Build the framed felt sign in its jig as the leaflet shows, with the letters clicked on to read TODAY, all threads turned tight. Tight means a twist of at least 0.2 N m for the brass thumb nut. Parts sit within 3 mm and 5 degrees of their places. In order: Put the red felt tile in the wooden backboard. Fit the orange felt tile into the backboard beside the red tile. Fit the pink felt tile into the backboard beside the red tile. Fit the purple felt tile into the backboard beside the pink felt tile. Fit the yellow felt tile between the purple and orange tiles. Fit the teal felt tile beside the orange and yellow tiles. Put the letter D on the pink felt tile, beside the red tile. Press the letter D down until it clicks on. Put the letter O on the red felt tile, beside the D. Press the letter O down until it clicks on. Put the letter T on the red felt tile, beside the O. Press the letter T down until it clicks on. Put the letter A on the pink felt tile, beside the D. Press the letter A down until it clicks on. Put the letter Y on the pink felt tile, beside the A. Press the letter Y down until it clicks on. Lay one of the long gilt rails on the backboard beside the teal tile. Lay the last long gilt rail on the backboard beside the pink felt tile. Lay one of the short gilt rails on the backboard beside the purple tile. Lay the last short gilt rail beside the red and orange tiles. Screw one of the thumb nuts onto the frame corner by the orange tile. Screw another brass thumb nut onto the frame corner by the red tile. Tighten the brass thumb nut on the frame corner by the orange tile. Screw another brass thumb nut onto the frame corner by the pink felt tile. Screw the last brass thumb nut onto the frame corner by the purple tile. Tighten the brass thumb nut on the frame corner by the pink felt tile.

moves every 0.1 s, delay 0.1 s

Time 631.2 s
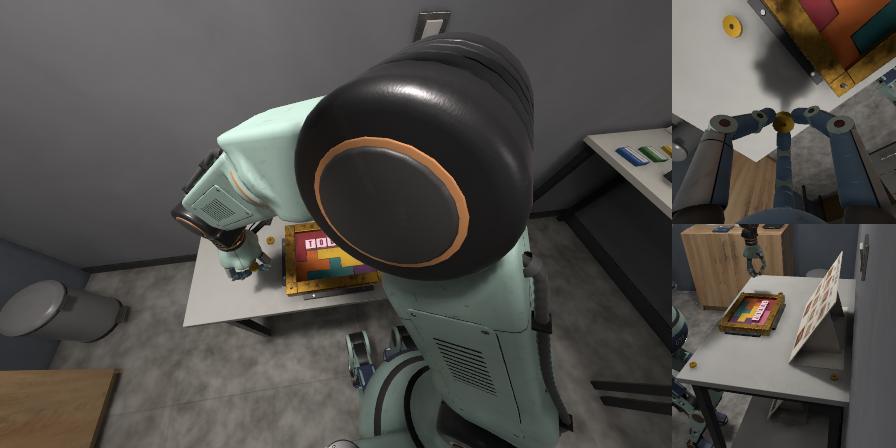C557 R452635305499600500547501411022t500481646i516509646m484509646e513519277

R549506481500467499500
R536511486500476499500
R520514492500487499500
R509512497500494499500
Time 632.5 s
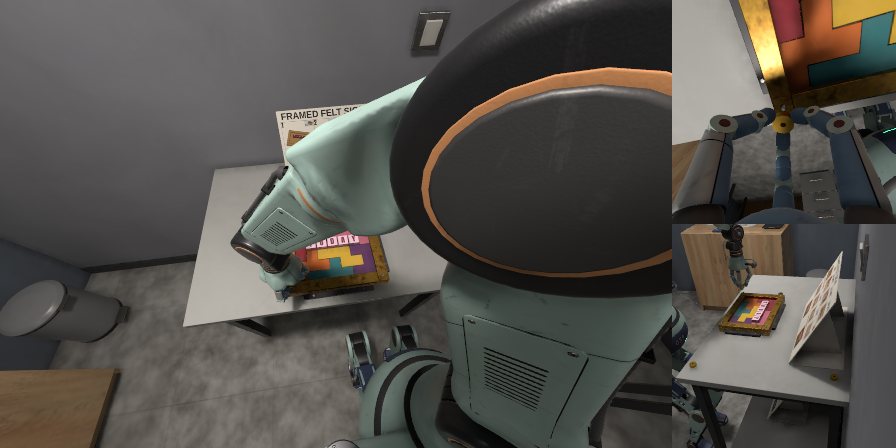C557 R472642298500600500581500441022t500481646i516509646m483509646e522513275

R500512500
R500510500
R501507500
hold
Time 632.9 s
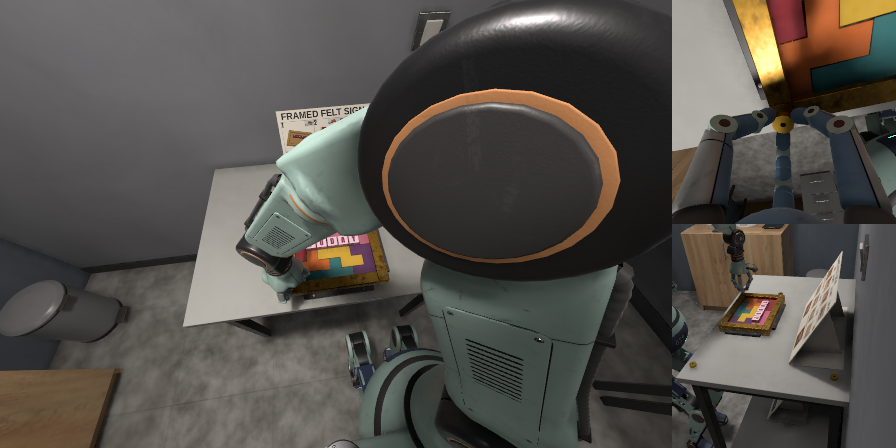C557 R472647298500600500581500441022t500481646i516509646m483509646e520515276

hold
hold
R499503500500505500500t500507497i492495496m508495496
R499506500500514500500m509495496
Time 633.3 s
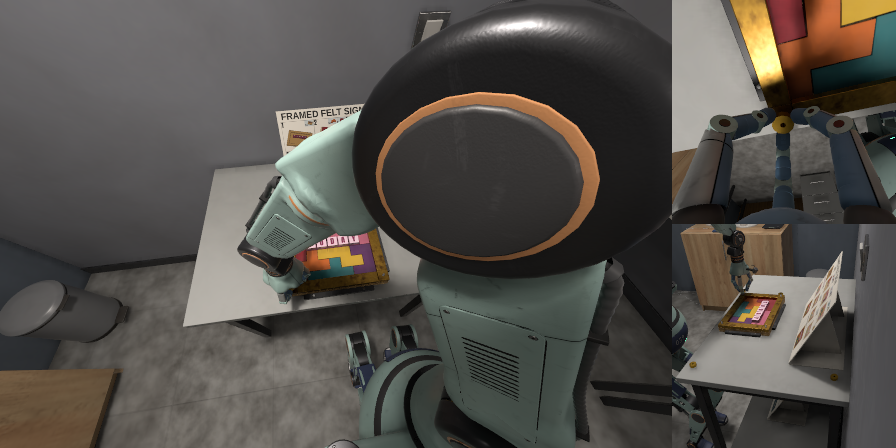C557 R472647298500600500581500441022t500481646i515509646m483509646e520515276

R500505500500532500500
R500502500500549500500i491495496
R500501500499556501500
R500501501499558501500
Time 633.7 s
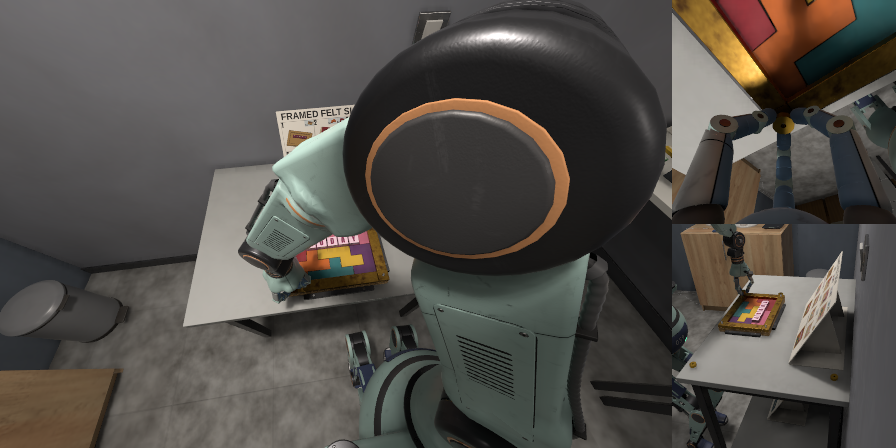C557 R472649298500600501547500411021t500482646i515508646m484509646e519516277

R500501501500558500500
R500501501500558500500
R500501501499558500500m508493495
R500501501499559500500
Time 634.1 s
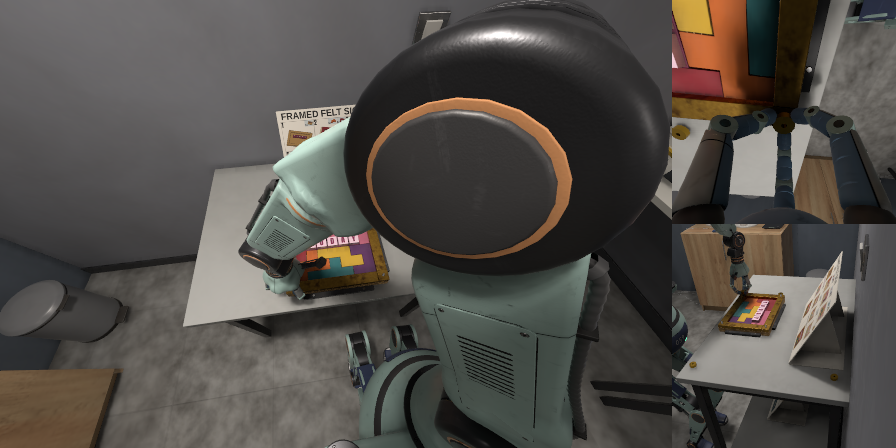C557 R472649298500600501462500408021t500482645i516509646m484510646e519516277

R500501501500559500500
R500501500500559500500i490495495m507493496
R500501501499559500500
R501501501499558500500
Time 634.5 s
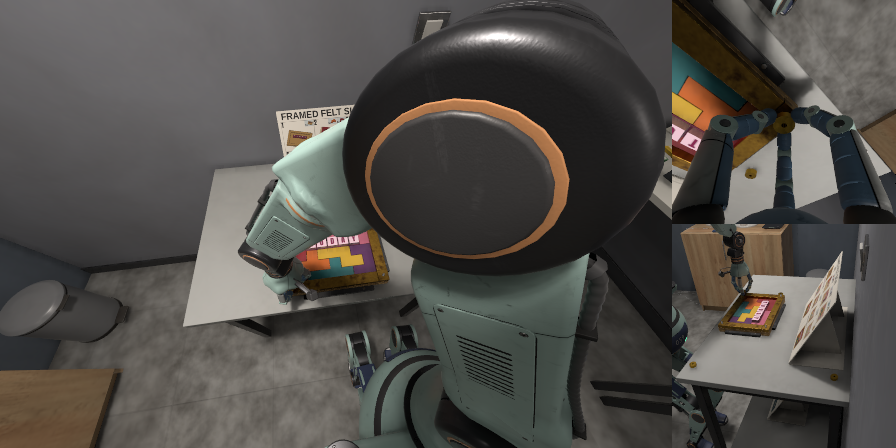C557 R472649298500600501404500471021t500482645i516508646m484509645e519516277

R501501501500559500500
R500501500500559500500
R500501500500559501500
R501500501500558501500
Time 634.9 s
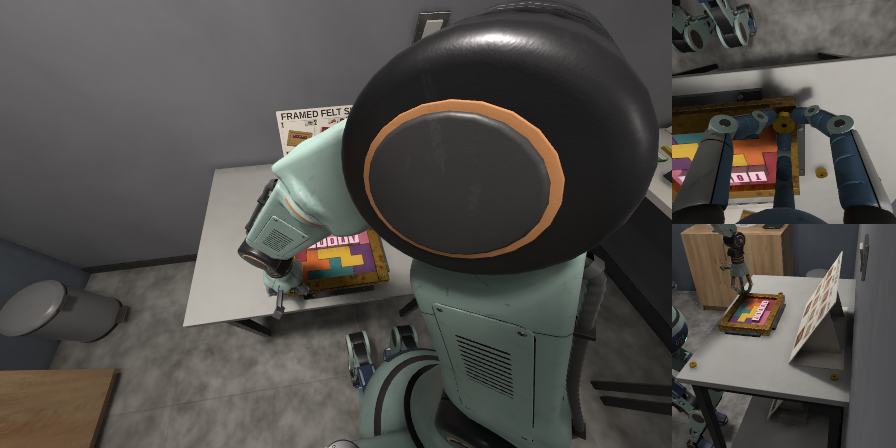C557 R471649298500600500417500556021t500482645i516508646m484509645e519516277

R501500501499559500500i489496495m506493496
R501501500499559500500
R501501500500559500500
R501500500500558500500
